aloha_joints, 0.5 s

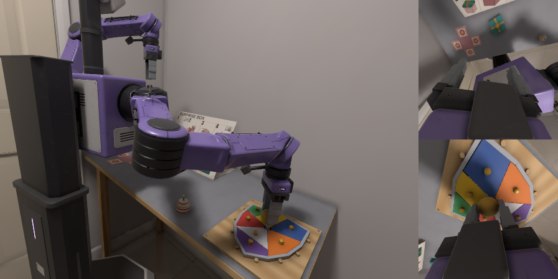R joints 101 140 75 112 -68 -104 68, 157 -631 61, 0 0 -100, -88 -47 0, 45. L joints 154 15 79 95 10 -116 76, 294 -22 441, 0 0 -100, -61 -79 0, 94. Torso joints 687. Base. Camera -387 -677 399, 87 43 -24, 46 -88 8
[2.696, 0.270, 1.377, 1.660, 0.183, -2.021, 1.330, 1.00, 1.767, 2.444, 1.316, 1.953, -1.187, -1.819, 1.188, 0.48, 0.687, 0.000, 0.000, 0.000]

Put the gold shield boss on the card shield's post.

[2.697, 0.271, 1.377, 1.661, 0.182, -2.020, 1.330, 1.00, 1.769, 2.475, 1.297, 1.951, -1.213, -1.793, 1.174, 0.38, 0.687, 0.000, 0.000, 0.000]
